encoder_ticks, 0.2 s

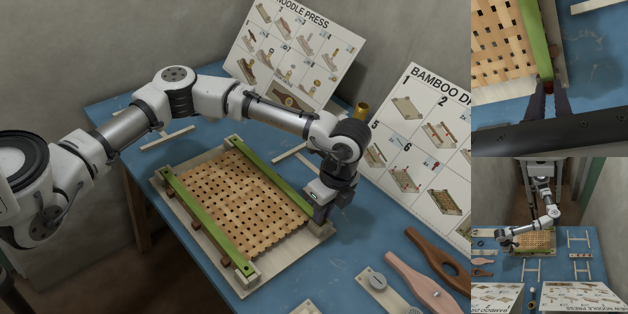R joints -22 94 86 90 -94 -94 21, 750 -221 63, 0 0 -100, 100 0 0, 14. Torso joints 570. Base. Camera 256 -480 739, 46 53 -71, 79 -61 7
1800,3119,3027,3074,978,980,2289,14,570,0,0,2048

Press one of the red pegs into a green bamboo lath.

1800,3114,3033,3075,983,986,2290,0,569,0,0,2048
